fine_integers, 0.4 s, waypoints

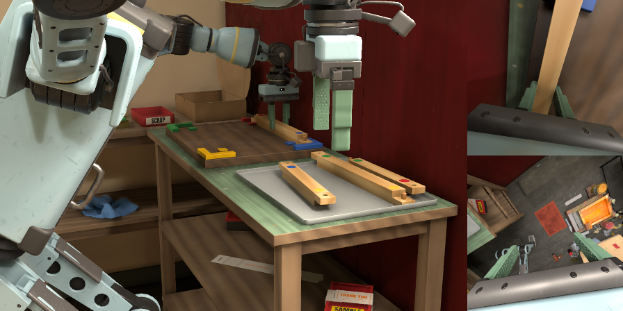R 436 -419 258, 0 0 -100, 0 -100 0, 110. L 502 614 51, 1 -3 -100, -96 -27 0, 32. Base. Camera 271 -1186 428, 5 97 -25, 100 -6 -2
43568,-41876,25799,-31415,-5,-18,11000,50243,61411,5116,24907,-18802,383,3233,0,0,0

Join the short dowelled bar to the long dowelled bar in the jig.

43587,-41861,25804,-31417,-7,-17,11000,50188,61416,5028,24906,-18804,384,4833,-2,12,1
